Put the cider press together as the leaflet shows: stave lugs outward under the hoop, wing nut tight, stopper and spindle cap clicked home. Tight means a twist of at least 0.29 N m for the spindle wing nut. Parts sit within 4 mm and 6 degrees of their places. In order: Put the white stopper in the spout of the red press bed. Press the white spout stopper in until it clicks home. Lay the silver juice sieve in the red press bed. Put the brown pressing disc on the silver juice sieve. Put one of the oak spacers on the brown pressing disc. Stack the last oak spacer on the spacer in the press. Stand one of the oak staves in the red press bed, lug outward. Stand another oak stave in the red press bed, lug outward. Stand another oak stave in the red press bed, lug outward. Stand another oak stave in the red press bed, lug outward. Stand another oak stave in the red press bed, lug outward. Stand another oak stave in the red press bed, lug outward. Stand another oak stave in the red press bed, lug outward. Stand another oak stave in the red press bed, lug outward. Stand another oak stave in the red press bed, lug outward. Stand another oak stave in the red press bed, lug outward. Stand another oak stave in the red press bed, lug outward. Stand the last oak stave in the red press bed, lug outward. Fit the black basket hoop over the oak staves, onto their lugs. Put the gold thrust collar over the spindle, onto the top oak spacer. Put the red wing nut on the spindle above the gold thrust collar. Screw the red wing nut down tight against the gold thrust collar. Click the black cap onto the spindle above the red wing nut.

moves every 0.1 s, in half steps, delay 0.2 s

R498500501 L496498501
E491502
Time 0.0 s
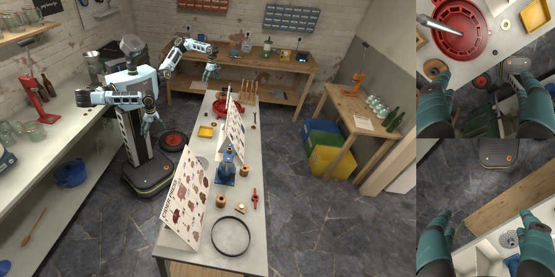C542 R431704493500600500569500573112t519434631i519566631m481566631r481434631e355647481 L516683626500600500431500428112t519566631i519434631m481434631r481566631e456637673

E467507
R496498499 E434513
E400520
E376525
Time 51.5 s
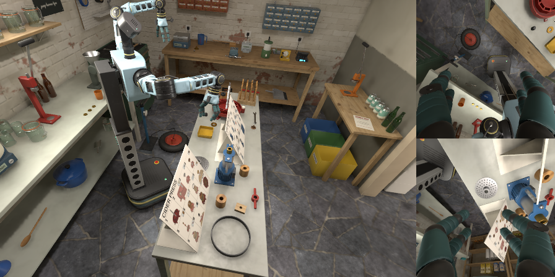C542 R511678498482593468587500451054t519465631i519535631m481535631r481465631e459622472 L424625670500600500552500414112t519566631i519434631m481434631r481566631e351592668

hold
hold
hold
hold
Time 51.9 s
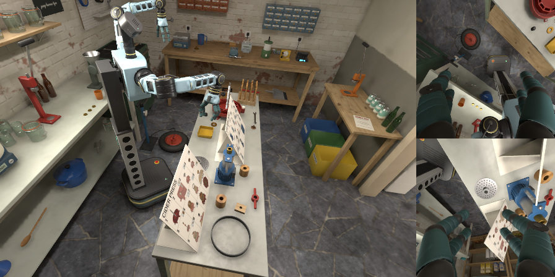C542 R511678497482593468587500451054t519465631i519535631m481535631r481465631e458622471 L423624669500600500552500414112t519566631i519434631m481434631r481566631e350591667

hold
hold
hold
R492518494498500502500e502492504
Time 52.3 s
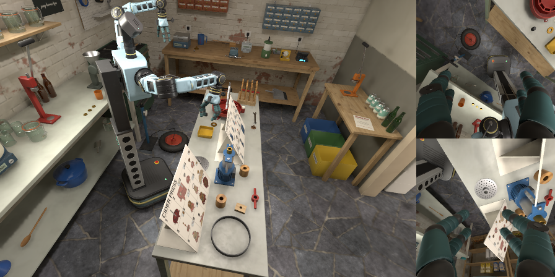C542 R512678498482593468587500451054t519465631i519535631m481535631r481465631e459622472 L424625670500600500552500414112t519566631i519434631m481434631r481566631e350591668

R493544488494500504500e505486510
R489580479488500507500e512498509
R484608471483500509500
R480628463479498509500
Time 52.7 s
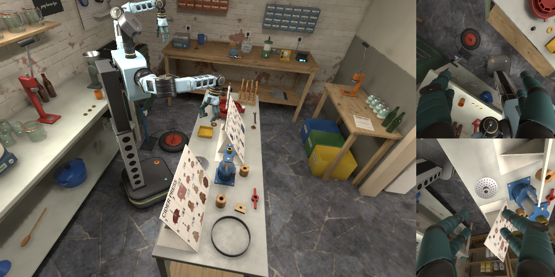C542 R511683496481592466587500451054t519465631i519535631m481535631r481465631e460621473 L423624670500600500552500414112t519566631i519434631m481434631r481566631e350591668

R478636461479498509500
R480632463479498509500
R482624467481498509500e515630485
R484622467482498507500e489686481
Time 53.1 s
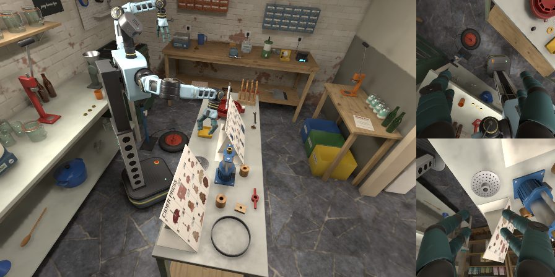C542 R508702491476586456588500452054t519465631i519536631m481535631r481465631e464627473 L424624670500600500552500414112t519566631i519434631m481434631r481566631e350592668

R482624467482500507500e474694493
R483614477482500507500
R487592487484498505500
R494560500490498503500
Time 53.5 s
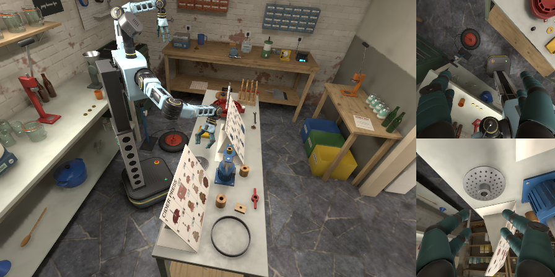C542 R506724484471579447588500452054t519465631i519536631m481535631r481465631e464655471 L424624670500600500552500414112t519566631i519434631m481434631r481566631e350591668

hold
R498508502
hold
hold
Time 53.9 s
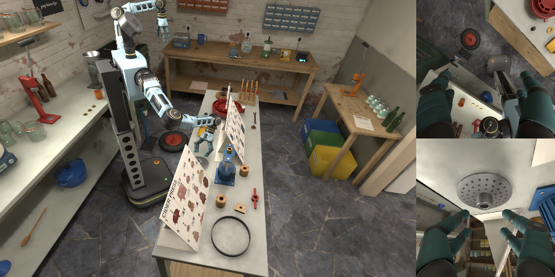C542 R504737482468574441588500452054t519465631i519536631m481535631r481465631e462670474 L424624670500600500552500414112t519566631i519434631m481434631r481566631e350592667

hold
hold
hold
hold
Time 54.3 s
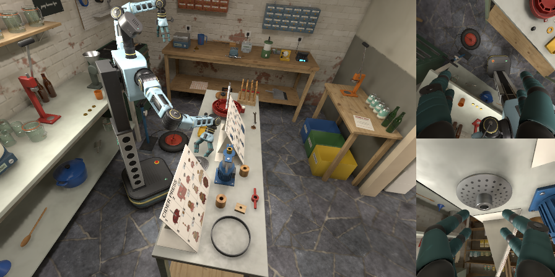C542 R504737482468574441588500452054t519465631i519536631m481535631r481465631e462669474 L424624670500600500552500414112t519566631i519434631m481434631r481566631e350592667

R490512491
R485526479
R480538469500498500500
R478542467
R478540467
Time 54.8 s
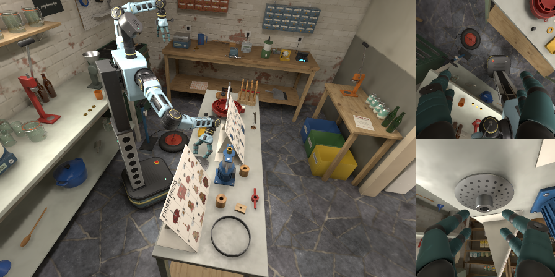C542 R503740480468574441588500452054t519465631i519536631m481535631r481465631e462669474 L424624670500600500552500414112t519566631i519434631m481434631r481566631e350592667

R480536471
R487522481
R492510492
hold
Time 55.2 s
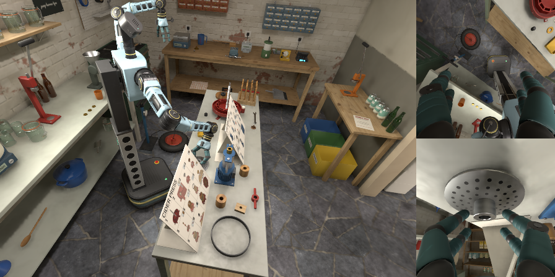C542 R499748474468574441588500453054t519465631i519536631m481535631r481465631e460669472 L424624670500600500552500414112t519566631i519434631m481434631r481566631e350592667

hold
hold
Rt500512500i500488500m500488500r500512500
hold
Rt500512500i500488500m500488500r500512500
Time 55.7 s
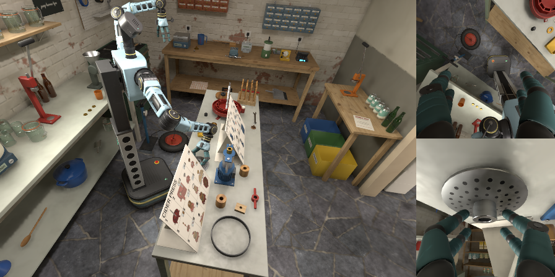C542 R499748474469574441588500453054t519466631i519535631m481534631r481466631e460669472 L424624670500600500552500414112t519566631i519434631m481434631r481566631e350591667

Rt500503499i500495499m500495499r500505499
Rt500512496i500482494m500482493r500518493
Rt500523490i500465483m500467483r500533483
Rt500530485i500457474m500462475r500538475
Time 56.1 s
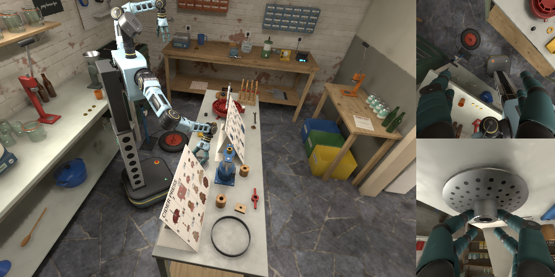C542 R499748474469574441588500453034t519475631i519525631m481522631r481478631e460669472 L423624670500600500552500414112t519566631i519434631m481434631r481566631e350591667

Ri500458475m500475483r500525483
R498486504t500531486i500456474m500477485r500523485
R500464508500498500500t500529487i500457475m500478487r500522487
R502438530500490500500i500457476m500479487r500521487
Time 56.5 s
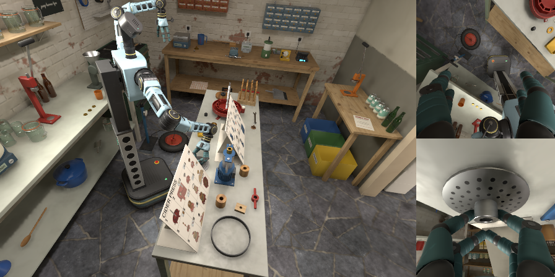C542 R499749474469574441588500453030t519478630i519524631m481505624r481495624e460669472 L424624670500600500552500414112t519566631i519434631m481434631r481566631e350592667

R509416563500478500500t499528488i500458477m500479487r500521487
R513402593500468500500t499527489i500460479m500481488r500519488
R516398611500462500500t499525490i500461480m500482489r500518489e521504517
R516406609500464500500t500523491i500463482m500484491r500516491e533496524
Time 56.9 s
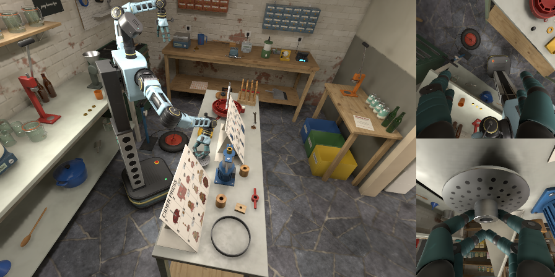C542 R501738481474574438592500461030t519478630i519524631m481505625r481495625e461663471 L424624670500600500552500414112t519566631i519434631m481434631r481566631e350592667

R515424591500470500500t500523492i500464483m500485492r500514492e543480528
R510440571500476502500t500522492i500466484m500486492e545466528
R509448557500480502500t500521492i500467485m500487493r500513493e541460526
R507450554500482500500t500520493i500468486m500488494r500511494e541454528
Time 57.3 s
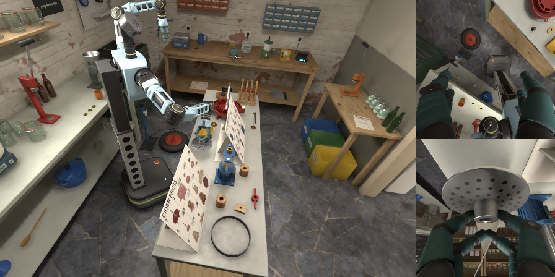C542 R504723499488574434598499481030t519478630i519524631m481505625r481495625e466662475 L424624670500600500552500414112t519566631i519434631m481434631r481566631e350591667

R507448558500480500500i500469487m500489494e540450530
R509444563500478500500t500519494m500490495r500510495e540450534
R510440567500478500500i500470488r500509495e540448538
R512434575500474500500t500518494i500471489m500491496r500509496e539444548 Le502498498
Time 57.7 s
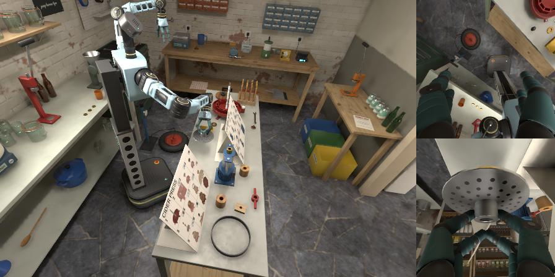C542 R506715509496574433600500494031t519478630i519524631m481506626r481495626e474654479 L424624670500600500552500414112t519566631i519434631m481434631r481566631e350591667

R515418591500468500500i500472489m500492496r500508496e543432562
R518404607500462498500t500516495i500473490m500493497r500507497e544424576
R520394619500460498500i500474490m500494497r500506497e539418586
R519394623500458498500t500515495m500495497r500505497e531420590
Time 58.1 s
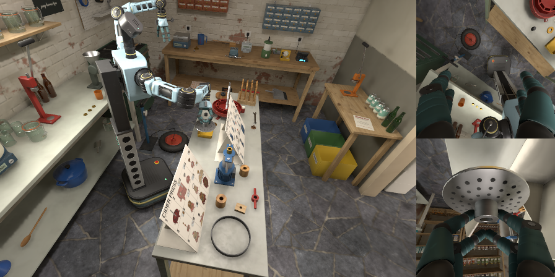C542 R509703523508574433599501512031t519478631i519525631m481506626r481494626e481644487 L424624670500600500552500414112t519566631i519434631m481434631r481566631e350591667

R519394623500456500500i500475491e519414593
R517396621500456500500i500476491e505404594
R518400615500458500500m500496498r500505498e489398594
R516410603502464500500i500475491m500495498e482414581
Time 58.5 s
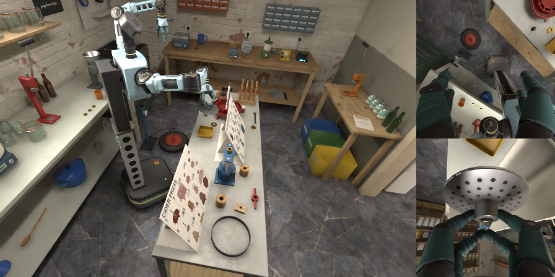C542 R514685545525574438593500537031t519478631i519525631m481506626r481494626e487630503 L424624670500600500552500414112t519566631i519434631m481434631r481566631e350591667

R512428581502472500500e485444559
R507450554502480500500e490470538
R502472528
R502488508500494498500
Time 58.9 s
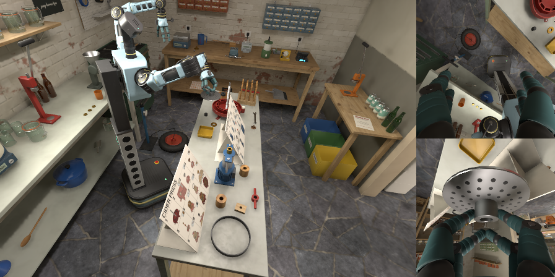C542 R517670562537574444583501556031t519478631i519525631m481506626r481494626e485615518 L423624670500600500552500414112t519566631i519434631m481434631r481566631e350591667

hold
hold
hold
hold
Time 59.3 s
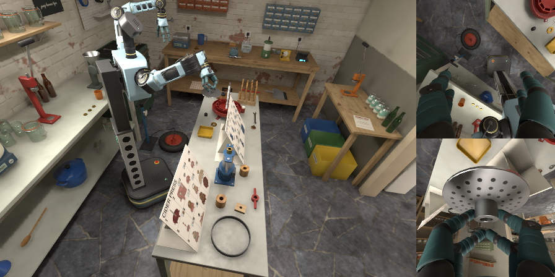C542 R518668565540574445581500559031t519478631i519525631m481506626r481494626e484613520 L424624670500600500552500414112t519566631i519434631m481434631r481566631e350591667

hold
hold
R496498498
R496498498502500500500t499514496i501476491m500496498r500504498
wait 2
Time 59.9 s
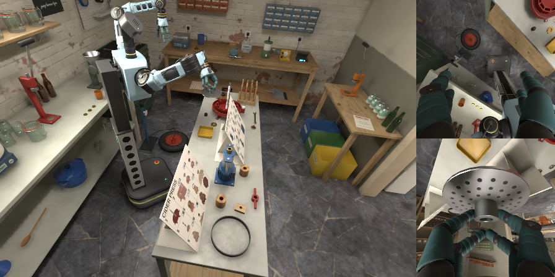C542 R518668564540574446581500559031t519478631i519525631m481506626r481494626e484613520 L424624670500600500552500414112t519566631i519434631m481434631r481566631e350591667

hold
B505501503
B516503508
Ri501477492 B529505514
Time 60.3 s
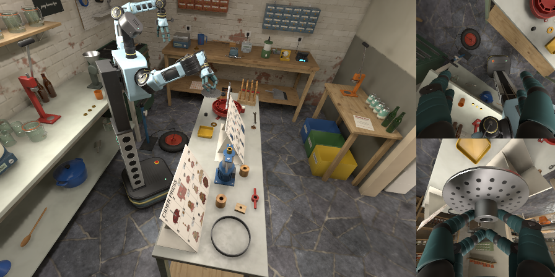C542 R518668565540574446581499559031t518477631i519525631m481506626r481494626e485613520 L423624670500600500552500414112t519566631i519434631m481434631r481566631e350591668

B538506519
B543507522
Rt500514496i501477492m500497498r500503498 B542507521
Ri501477492 B536506518
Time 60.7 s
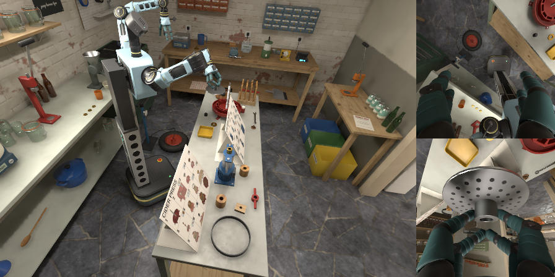C542 R527668579542574448578499562031t518477631i519525631m481506626r481494626e494613531 L428624680500600500555500417112t519566631i519434631m481434631r481566631e355591673

B525504513
B512502507
Ri501476491m500496498r500504498 B508501504
B515501507
